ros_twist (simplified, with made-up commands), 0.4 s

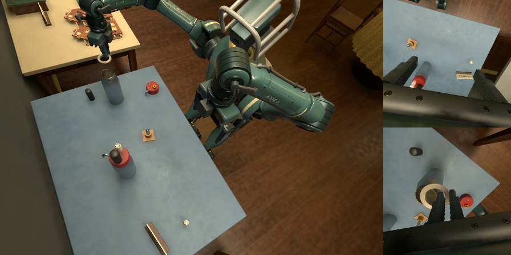R 529 -313 1121, 0 0 -100, -67 -74 0, 11. L 393 255 1309, 0 0 -100, 0 100 0, 110. Base. Camera 625 421 1768, -35 -33 -88, -85 50 15

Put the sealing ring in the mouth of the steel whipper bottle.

right_twist: {linear: {x: 0.028, y: 0.092, z: 0.016}, angular: {x: 0.00, y: 0.00, z: 0.01}}
right_gripper: {position: 0.009}
left_twist: {linear: {x: 0.000, y: 0.000, z: 0.000}, angular: {x: 0.00, y: 0.00, z: 0.00}}
left_gripper: {position: 0.110}
cmd_vel: {linear: {x: 0.000, y: 0.000}, angular: {z: 0.000}}
